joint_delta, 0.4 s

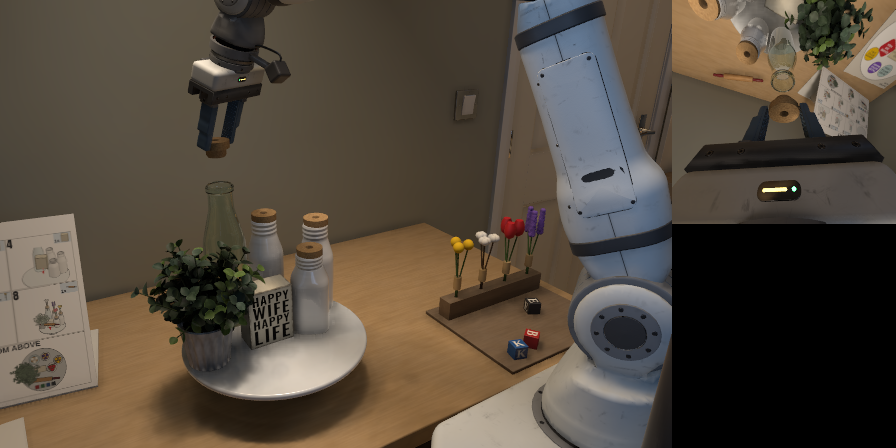R joints -28 17 84 0 60 0, 586 280 412, 30 16 -94, -47 88 0, 44. Torso joints 561. Base. Camera -209 559 591, 79 -49 -37, -53 -85 0

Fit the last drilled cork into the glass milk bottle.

R501503520501476499490
